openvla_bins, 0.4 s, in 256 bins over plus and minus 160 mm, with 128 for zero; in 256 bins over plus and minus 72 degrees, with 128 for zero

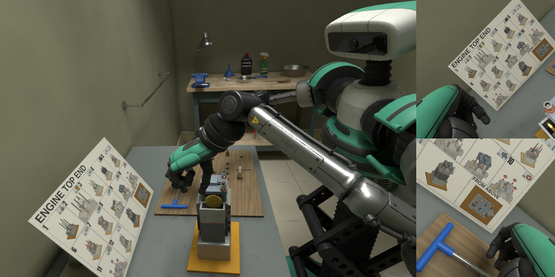R -107 174 952, 4 89 45, -100 0 8, 14, tips 17 27 106, 17 68 107, 6 44 75, -10 40 66, -21 39 60. L -34 108 527, 5 90 44, 97 5 -22, 13, tips 15 -27 125, 15 -66 126, 6 -43 74, -10 -40 66, -22 -39 59. Base. Camera 646, -4 -90 -44

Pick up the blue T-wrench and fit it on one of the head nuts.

128 128 128 128 128 128 38 128 128 128 128 128 128 128 128 128 128 128 128 128 128 128 128 128 128 128 128 128 34 128 128 128 128 128 128 128 128 128 128 128 128 128 128 128 128 128 128
